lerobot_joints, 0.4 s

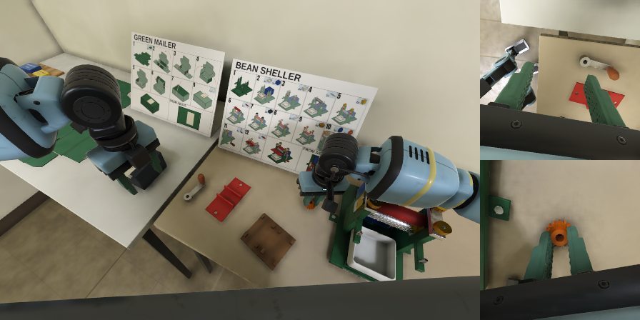R joints 81 48 -76 111 -113 88 -119, 440 -226 820, 0 0 -100, 0 100 0, 19. L joints 117 47 -94 116 92 -88 -57, 440 200 972, 0 1 -100, 81 -59 -1, 61. Torso joints 440. Base. Head -3 50. Camera 171 -4 1347, 64 -3 -77, -5 -100 0
{"right_j1.pos": 80.5, "right_j2.pos": 47.9, "right_j3.pos": -75.5, "right_j4.pos": 110.6, "right_j5.pos": -113.3, "right_j6.pos": 87.9, "right_j7.pos": -119.4, "right_grip.pos": 17, "left_j1.pos": 116.8, "left_j2.pos": 46.8, "left_j3.pos": -94.0, "left_j4.pos": 116.0, "left_j5.pos": 92.0, "left_j6.pos": -88.4, "left_j7.pos": -57.3, "left_grip.pos": 56, "t1.pos": 439.7, "forward.pos": 0.0, "left.pos": 0.0, "turn_left.pos": 0.0, "pan.pos": -2.8, "tilt.pos": 50.4}

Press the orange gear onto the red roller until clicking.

{"right_j1.pos": 84.8, "right_j2.pos": 45.1, "right_j3.pos": -67.3, "right_j4.pos": 95.5, "right_j5.pos": -86.3, "right_j6.pos": 101.4, "right_j7.pos": -107.2, "right_grip.pos": 0, "left_j1.pos": 116.9, "left_j2.pos": 46.8, "left_j3.pos": -94.0, "left_j4.pos": 116.0, "left_j5.pos": 92.0, "left_j6.pos": -88.4, "left_j7.pos": -57.2, "left_grip.pos": 56, "t1.pos": 439.7, "forward.pos": -0.1, "left.pos": 0.0, "turn_left.pos": 0.0, "pan.pos": -2.8, "tilt.pos": 50.4}
